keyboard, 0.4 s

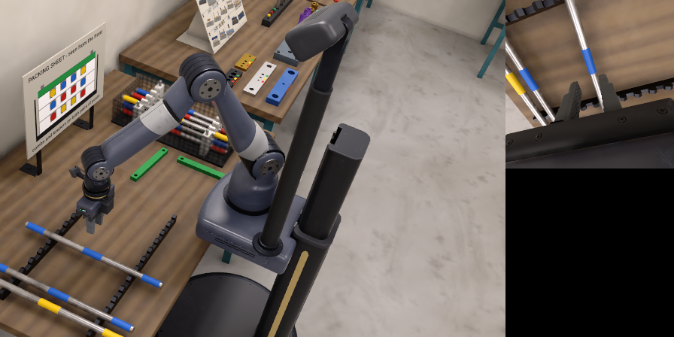R -189 1182 1058, 0 100 0, 36 0 93, 29. Base. Camera 2137, 14 64 76, 98 -21 0

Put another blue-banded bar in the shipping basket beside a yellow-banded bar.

> a1 f64 s2 z11
